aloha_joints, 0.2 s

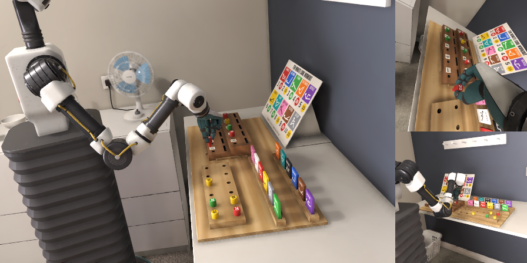R joints 26 15 105 40 -98 -31, 513 -235 1030, 1 -1 -100, 71 70 0, 13, tips 15 31 124, 24 59 125, 7 60 125, -10 42 57, -22 42 51. Torso joints 457. Base. Camera 150 -1377 1574, 25 88 -39, 94 -32 -12
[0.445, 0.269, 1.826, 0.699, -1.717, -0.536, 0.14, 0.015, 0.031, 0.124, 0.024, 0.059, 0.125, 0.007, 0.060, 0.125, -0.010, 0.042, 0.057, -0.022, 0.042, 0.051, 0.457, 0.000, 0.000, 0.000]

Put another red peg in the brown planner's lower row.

[0.500, 0.071, 1.761, 0.492, -1.732, -0.595, 0.00, 0.016, 0.043, 0.122, 0.023, 0.054, 0.124, 0.006, 0.054, 0.123, -0.011, 0.043, 0.056, -0.021, 0.041, 0.052, 0.457, 0.000, 0.000, 0.000]
